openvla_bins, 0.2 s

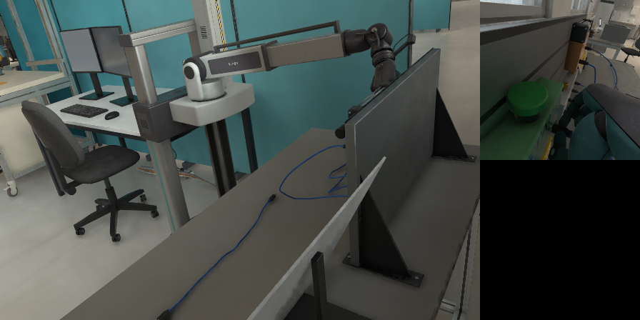R 473 -164 1127, 50 86 8, -60 42 -68, 0, tips 16 37 104, 19 57 103, 7 33 70, -8 29 64, -17 31 57. Base. Camera 592, -15 -90 -42

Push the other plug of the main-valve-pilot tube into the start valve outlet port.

129 128 127 128 128 128 1 128 128 128 128 128 128 128 128 128 128 128 128 128 128 128 128 128 128
